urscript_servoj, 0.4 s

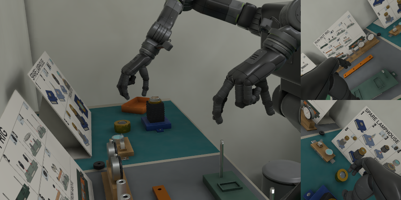R joints 116 30 -126 99 -109 44 -112, 553 -106 127, 0 0 -100, 97 22 0, 48, tips 15 16 124, 24 79 126, 6 78 125, -10 40 66, -21 39 59. L joints 22 69 11 116 69 -93 20, 411 431 215, 0 0 -100, -100 0 0, 96, tips 15 12 123, 23 -106 124, 6 -106 125, -10 -40 66, -21 -39 60. Torso joints 302. Base. Camera 746 1104 471, -19 -94 -29, -98 21 -4
servoj([2.0286, 0.5219, -2.1912, 1.7265, -1.9049, 0.7690, -1.9511]) # right
rq_move(128) # right
set_thumb([0.015, 0.016, 0.124]) # right
set_index([0.024, 0.079, 0.126]) # right
set_middle([0.006, 0.078, 0.125]) # right
set_ring([-0.010, 0.040, 0.066]) # right
set_little([-0.021, 0.039, 0.059]) # right
servoj([0.3866, 1.1991, 0.1943, 2.0187, 1.2013, -1.6222, 0.3483]) # left
rq_move(0) # left
set_thumb([0.015, 0.012, 0.123]) # left
set_index([0.023, -0.106, 0.124]) # left
set_middle([0.006, -0.106, 0.125]) # left
set_ring([-0.010, -0.040, 0.066]) # left
set_little([-0.021, -0.039, 0.060]) # left
set_torso([0.302])
set_base([0.000, 0.000, 0.0000])

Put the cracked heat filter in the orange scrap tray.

servoj([2.0887, 0.5700, -2.1892, 1.9900, -2.0476, 0.9869, -1.5565]) # right
rq_move(124) # right
set_thumb([0.015, 0.015, 0.124]) # right
set_index([0.023, 0.079, 0.126]) # right
set_middle([0.006, 0.079, 0.125]) # right
servoj([0.3856, 1.1985, 0.1947, 2.0187, 1.2003, -1.6216, 0.3479]) # left
set_ring([-0.010, -0.041, 0.067]) # left
set_little([-0.021, -0.039, 0.059]) # left
set_base([0.000, 0.000, -0.0001])
